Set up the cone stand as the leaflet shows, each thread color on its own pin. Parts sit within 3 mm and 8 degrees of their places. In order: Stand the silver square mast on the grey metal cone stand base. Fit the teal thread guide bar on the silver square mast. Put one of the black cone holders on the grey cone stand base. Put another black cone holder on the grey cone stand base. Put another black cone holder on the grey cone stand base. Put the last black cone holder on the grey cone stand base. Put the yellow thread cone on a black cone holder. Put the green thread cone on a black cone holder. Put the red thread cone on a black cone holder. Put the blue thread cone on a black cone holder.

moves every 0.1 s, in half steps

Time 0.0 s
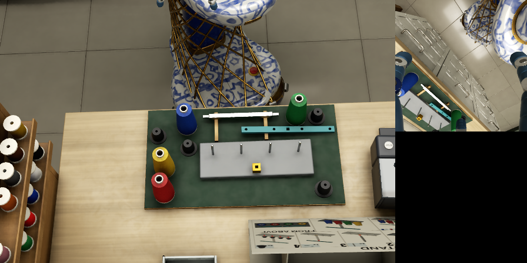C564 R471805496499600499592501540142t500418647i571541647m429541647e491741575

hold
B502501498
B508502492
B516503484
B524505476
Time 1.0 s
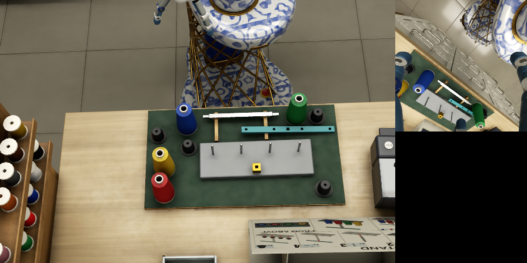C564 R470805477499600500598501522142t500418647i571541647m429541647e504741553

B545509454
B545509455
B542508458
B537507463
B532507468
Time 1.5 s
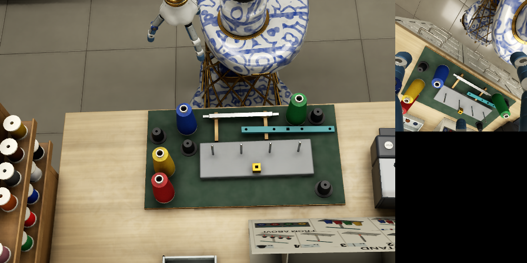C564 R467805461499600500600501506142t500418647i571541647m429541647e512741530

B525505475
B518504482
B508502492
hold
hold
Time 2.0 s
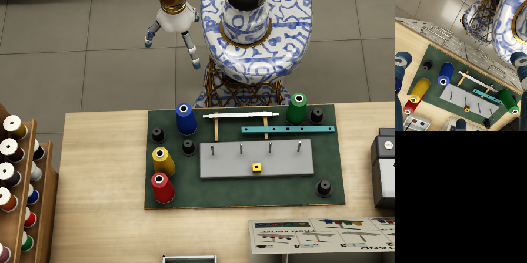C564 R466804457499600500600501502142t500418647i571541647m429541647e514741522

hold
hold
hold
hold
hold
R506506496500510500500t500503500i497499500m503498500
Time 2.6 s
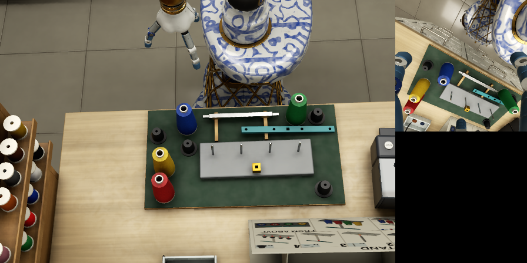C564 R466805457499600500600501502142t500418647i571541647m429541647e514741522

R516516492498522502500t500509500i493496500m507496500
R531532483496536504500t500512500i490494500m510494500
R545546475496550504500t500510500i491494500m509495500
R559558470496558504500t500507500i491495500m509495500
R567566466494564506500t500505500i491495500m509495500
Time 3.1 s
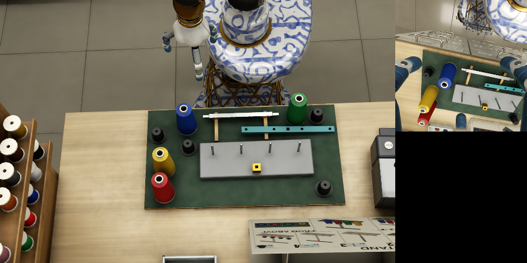C564 R476815451496600498593503464118t500433647i558533647m442533647e516742523

R571570462494566506500t500505500i491495500m509495500
R571572462494566504500t500506500i491495500m509495500
R573574460494566504500t500507500i491495500m509495500
R571572460492564506500t500508500i491495500m509494500
R573572460492566506500t500508500i490494500m510494500
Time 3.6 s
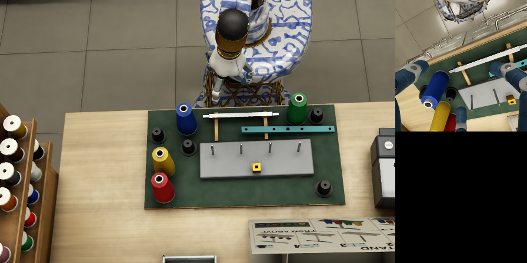C564 R495835441488599497555505416090t500443647i544526647m456525647e516741515

R571570462494566504500t500508500i490494500m510494500
R561560468494560504500t500508500i490494500m511494500
R549548473494552504500t500508500i489494500m511494500
R533532481494538502500t500511499i489494499m511494499
R520520487496526500500t500512499i495497499m505497499
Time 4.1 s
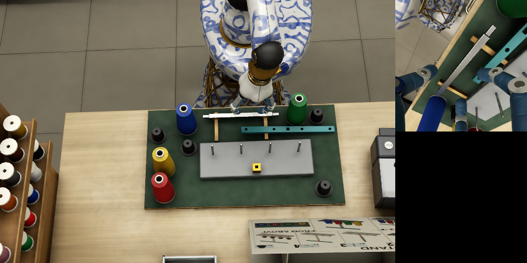C564 R509849433482598500506501400057t500456647i528517647m472516647e509741498

Rt500512500i495497500m505497500
R502502498t500511500i497498500
Rt500502500i495497499m505497499
R500500500500500500500t500511496i484490493m516491493
Rt500504500i500500501m499500500
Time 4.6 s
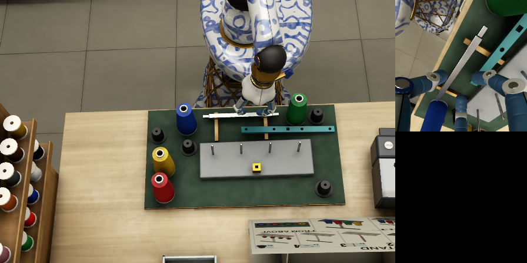C564 R510851432483598500501500400033t500471646i519511645m481511645e508742496

Rt500506499i495497498m505497498
R500502500t500498502i505503503m494503503
R496518502t500498501i502501501m498501502
R492538504t500502500i498499500m502499500
R492554504t500501501i502501501m498501501
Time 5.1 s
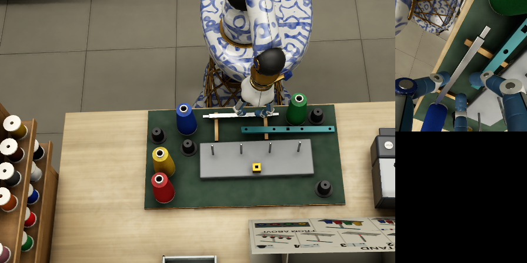C564 R510855433483598500501500400031t500474646i519511646m481511646e507742493

R494558502t500502500i499500500m501499500e475512457
R496550502i503502501m497502501e477512459
R498538502
R502522502
hold
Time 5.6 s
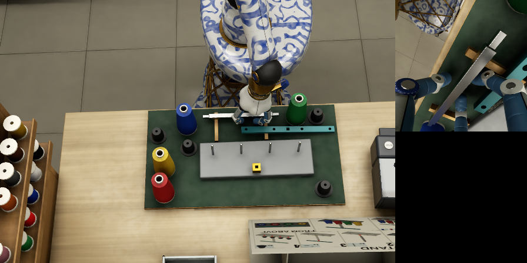C564 R509867433483598500501500400032t500476646i521512646m479512647e502745484

hold
hold
hold
Rt500502500i498499500m502499500
Rt500504500i496498500m504498500
hold
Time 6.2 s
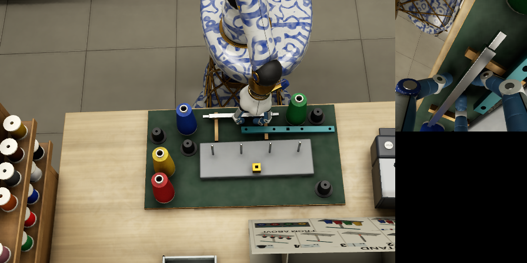C564 R509867433483598500501500400028t500479646i519511647m481511647e502745484

Rt500504500i496497500m504497500
Rt500504500i496497500m504497500
Rt500504500i496497500m505497500
Rt500504501i495497500m505497500
Rt500499500i500500499m505497499
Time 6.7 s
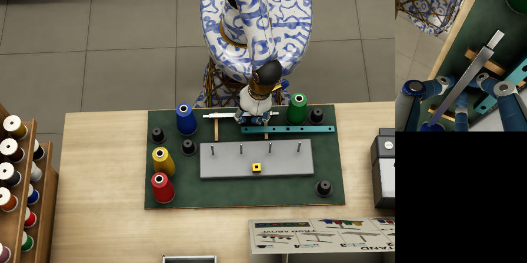C564 R509867433483598500501500400018t500482647i514509647m486509647e502745484

Ri501500499m506496499
Rm506496499
Rm505496499
Rm505496499
Rm505495499
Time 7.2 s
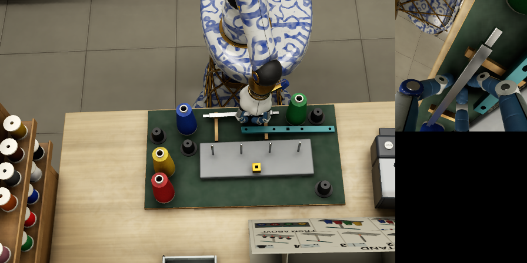C564 R509867433483598500501500400016t500480647i515509646m492506648e502745484

Rm504496499
Rt500512495i487493493m513491490
Rt500522489i475486484m524484479
R498498500t500529483i470483476m530480470
R498482496i474485478m527481473
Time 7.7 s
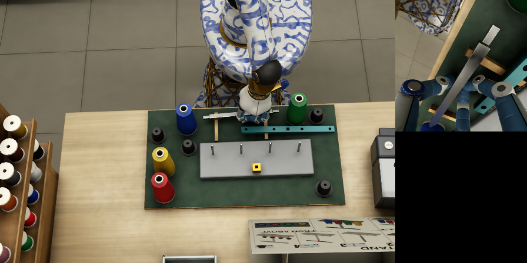C564 R509867433483598500501500400006t500482646i508505643m498505644e502745484

R498466492500500498500t500528483m527480474
R496456490500500488500i475485479
R492450486501500476500m527480473
R489448482503500468500
R489450476503500464500
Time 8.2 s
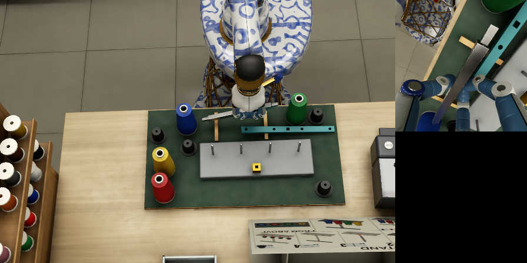C564 R508854429501600502501502400006t500482646i508505643m498505644e503742492

R489454472503500462500
R487458470503500462500
R485460466501500462500
R485462466501500464500
R485462466503500464500
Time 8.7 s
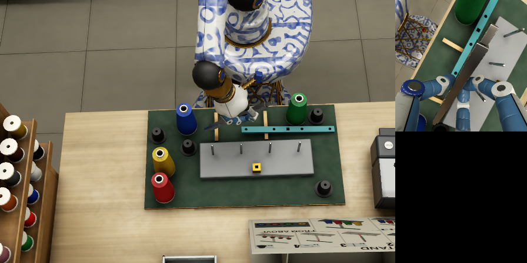C564 R505842421535594504502503400006t500482646i508505643m498505644e494744489

R487464466503500462500
R489464466503500462500
R489464466503500464500
R491468464503500464500
R493470464503500462500
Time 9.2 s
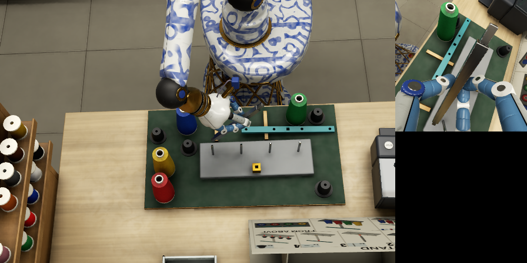C564 R504833412562578506504505400006t500482646i508505643m498505644e480751480

R497472462503500462500
R501474460501500462500
R505480460501500462500
R511486460503500464500e449556462
R515494458503500464500e453560461
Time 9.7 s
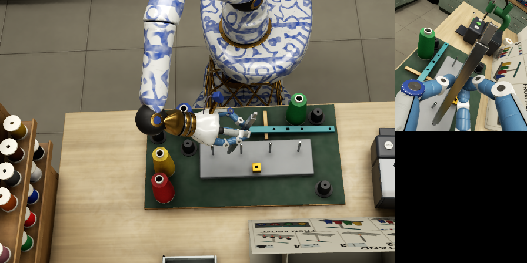C564 R505826401585552509506506400006t500482646i508505643m498505644e466764470

R517500458503500462500
R521508463503500464500
R521512469501502468500
R517512476501502476500
R512510484500502484500
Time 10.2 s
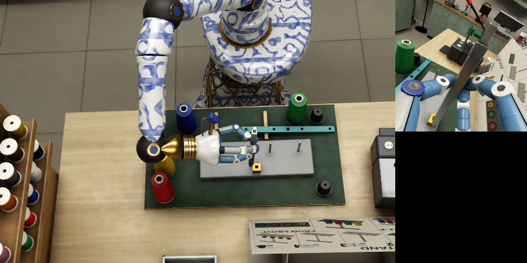C564 R511827392597523510509506401006t500482646i508504643m498505644e458780460

hold
R502500498500500496500
hold
hold
R506504502502498500500
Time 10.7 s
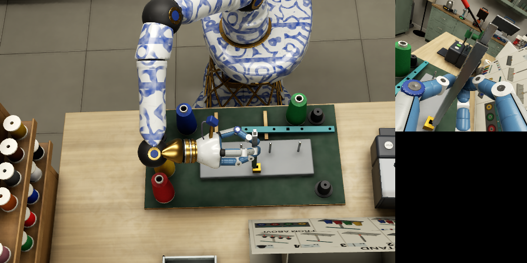C564 R511827391597520510509506401006t500482646i508504643m498505644e457782459

R510508502504496500500
R510510500504496500500
R508508500504496500500
R504504502t500527484m527480472
hold
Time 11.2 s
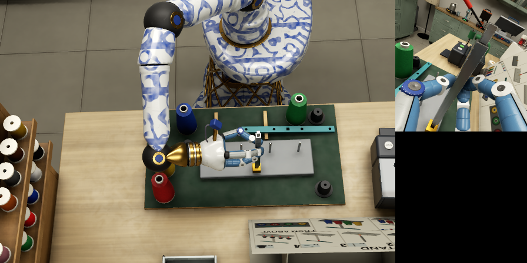C564 R514829391597520514512509401006t500482646i508504643m498505644e458784457

hold
hold
R500504500
R502512500
R502516500
R500518500
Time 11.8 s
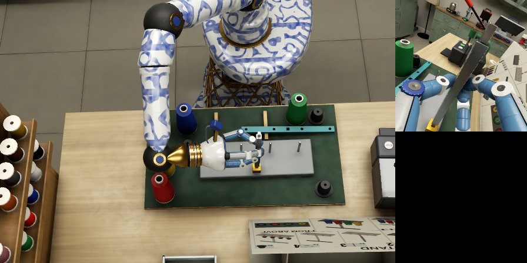C564 R514832391597520514512509401006t500482646i508504643m498505644e458785456

R500520500
R500518500
R500510500
hold
hold
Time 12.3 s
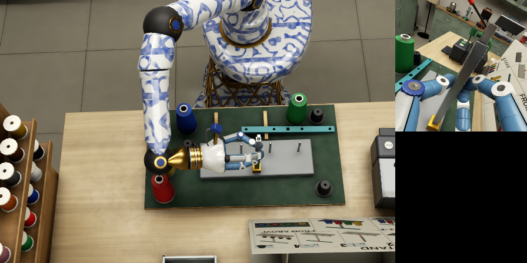C564 R514835391597520514512509401006t500482646i508504643m498505644e457787455

R498502500t500514493i486492491m515489488
Rt500501500i499500500m501500500
R498502500t500499500i501500500m499500500
R494500500500500502500t500499500i501500500m499500500
R480500503500500504500t500499499i501500499m498500499
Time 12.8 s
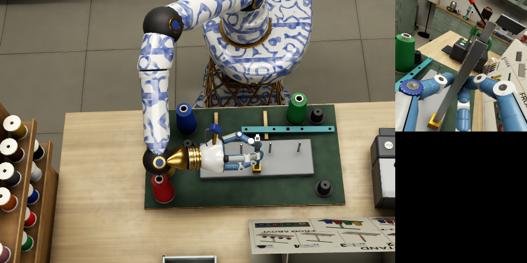C564 R512835391597521514512510401011t500479647i511505644m497507645e457787455

R466500507500500510500t500499499i501501499m498501499
R462502511497500518500t500492499i508505501m486506500
R467504519497500524500t500490500i510506503m478509501
R477508527497500528500t500494500i509506503m483506502
R485510534497500532500t500500501i506504502m492503501
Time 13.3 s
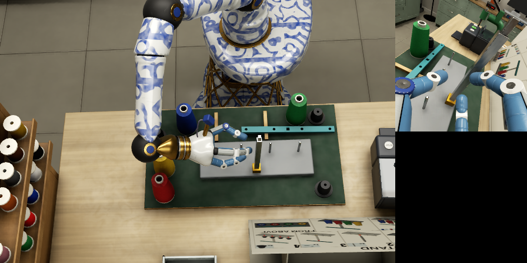C564 R504837396591540512509509401037t500470646i520512646m477514646e458779460

R495512540497500534500t500503500m498500501
R505512542497500536500
R515514542497500538500
R523516541495500538500i501501500
R529514537495498538500
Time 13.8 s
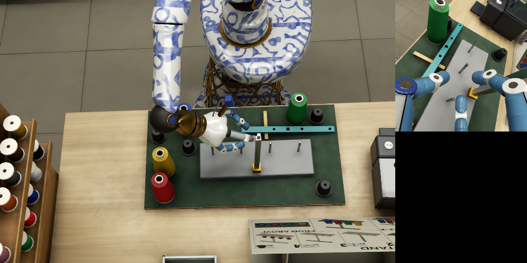C564 R506843407573568509505507400038t500473646i523513646m477514647e469762470

R535512531497498538500
R539512527497500538500
R541512525497500538500
R541512523497500538500
R541514521497500538500
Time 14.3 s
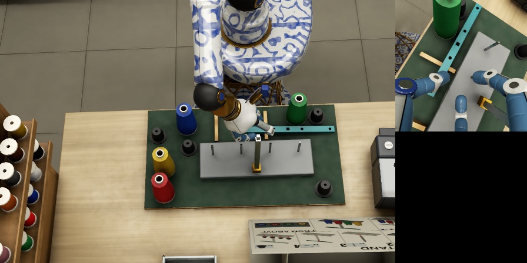C564 R516847414545589506503505400038t500473646i523514646m477514647e487750479

R541516519497500538500
R540518517495500538500
R540518515495500538500
R542520515497502538500
R542520515497502536500
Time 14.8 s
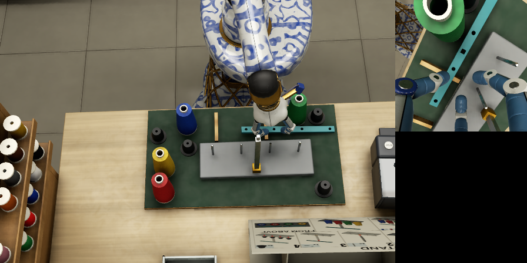C564 R526853419511599502501502400038t500473646i523514646m477514647e501745482

R538518513497500534500
R530514511497500526500
R522510507497500518500
R512504504
hold
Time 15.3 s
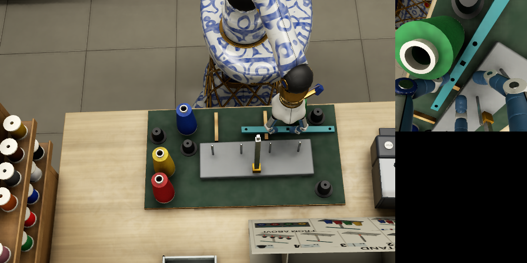C564 R532855420493600500501500400038t500473646i523514646m477514647e508746480

hold
hold
R496516500t500501500i499499500m502499500
R494534502t500505499i494496498m507496498
R496544500t500501500i499499500m502499500
R498544500m499501500
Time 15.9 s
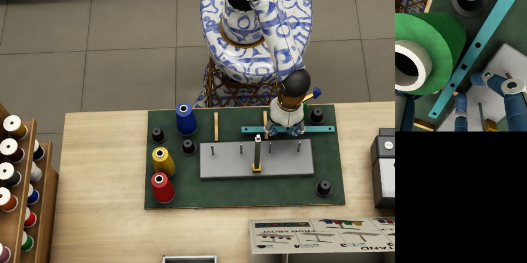C564 R531860421494600500501500400031t500476646i520512645m480512646e508747476

R498538502
R498528502e493510480
R500514500
hold
R500502500i501502501
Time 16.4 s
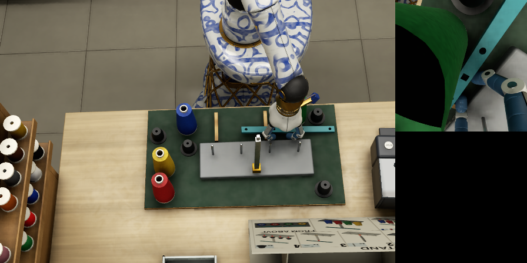C564 R531868421494600500501500400034t500474646i522511646m478513646e507749472

hold
Rt500502500i499501501m502499500
Rt500504500i496499500m504498500
Rt500504500
Rt500504500i496499500m504497500
Rt500504500i498500500m504497500
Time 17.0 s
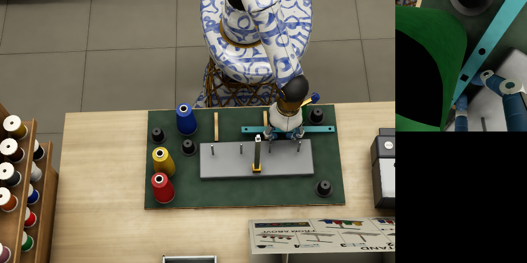C564 R531868421494600500501500400028t500478647i520511646m482511646e507749472

Rt500499500i500501500
Rt500499500m504497500
Rm505497500
Rt500505499i496499499m504497498
Rt500509496i490495496m508494494
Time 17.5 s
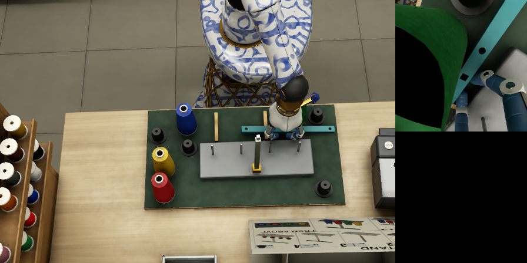C564 R531868421494600500501500400024t500479647i519510646m486509647e507749472

Rt500513494i485492493m513492491
Rt500513495i487493494
R500496500m508493495
R498484498t500505499
R496470496i495498499m505497499
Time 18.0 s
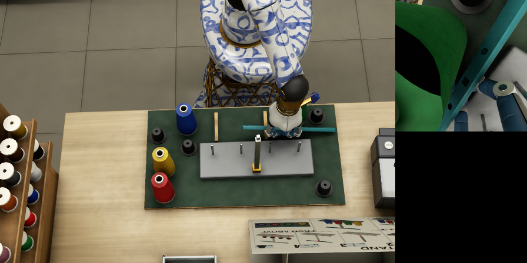C564 R531866420494600500501500400000t500490643i508504641m495503641e507749473

R494452494t500504498i495498498m505497498
R488434490t500504499i494497498m506496498
R482418483500500498500t500505498m506496497
R479408477
R475404473502500498500t500493503i505504504m494503504
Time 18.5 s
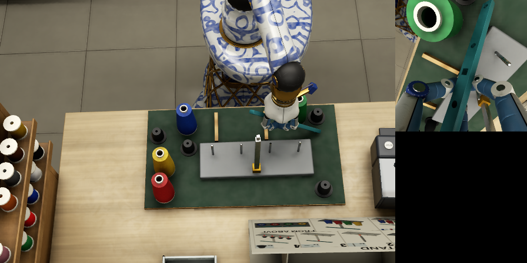C564 R527848417495600499501499400000t500491643i508503642m496502642e506745483

R473402471502498498500i502503504m497502504
R469404469500498496500m498501504
R469408467i498499501m501499502
R469408461500500498500i497498500m503498500
R469412453i496497500m504498500
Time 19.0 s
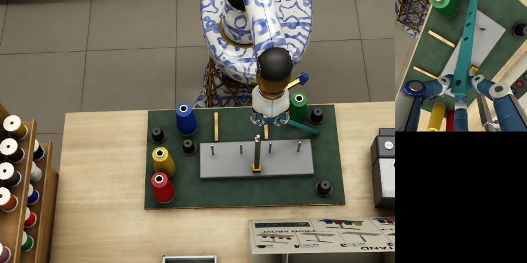C564 R519819407498600499502499400006t500484646i509505646m494503647e505744487

R466424443502500498500i496498500
R462440433i496497500
R464464429500500498500t500503499i495498497m505498497
R470486437t500500501i498499499m502500499
R483498463t500504500i496499499
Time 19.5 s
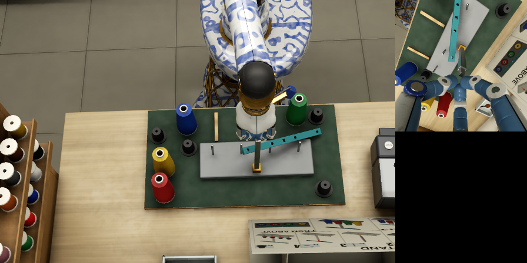C564 R510807391500600500502500400004t500485647i507503647m494502647e500750472

R494502488t500504501i496499500
Rt500505500
R500500500500500500500i501501499m499502499
R504500500502492498500t500496500i507505499m493506499
R508502502504482498500t500489500i512507499m489508499
